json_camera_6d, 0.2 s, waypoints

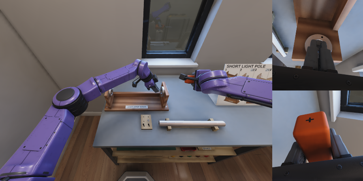R 324 -62 541, 26 -17 95, 0 -98 -18, 46. L 132 -6 644, 54 53 65, 0 -77 63, 8. Base. Head 0 45. Camera 605, 0 -71 -71
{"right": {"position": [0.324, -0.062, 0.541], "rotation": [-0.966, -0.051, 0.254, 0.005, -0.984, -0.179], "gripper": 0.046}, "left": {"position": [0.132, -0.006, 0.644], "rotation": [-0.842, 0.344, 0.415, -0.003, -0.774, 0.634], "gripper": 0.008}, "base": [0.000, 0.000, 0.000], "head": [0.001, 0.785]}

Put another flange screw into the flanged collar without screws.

{"right": {"position": [0.324, -0.062, 0.540], "rotation": [-0.966, -0.050, 0.255, 0.003, -0.984, -0.179], "gripper": 0.036}, "left": {"position": [0.134, -0.006, 0.644], "rotation": [-0.837, 0.349, 0.421, -0.004, -0.774, 0.634], "gripper": 0.000}, "base": [0.000, 0.000, 0.000], "head": [0.000, 0.785]}
